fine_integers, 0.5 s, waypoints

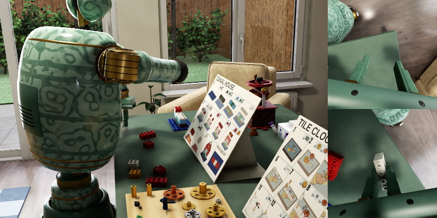R 309 119 51, 1 0 -100, -57 82 0, 14. L 418 323 131, -1 1 -100, 84 54 0, 48. Base. Camera -540 -1223 560, 60 75 -27, 77 -63 -4
30919,11928,5112,-9360,29891,-3,1442,41800,32340,13077,-14958,-27507,-24,4841,0,0,0

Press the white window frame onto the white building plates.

39167,9088,9563,-11712,29117,7,0,41806,32327,13080,-14964,-27521,-25,4841,3,-3,2
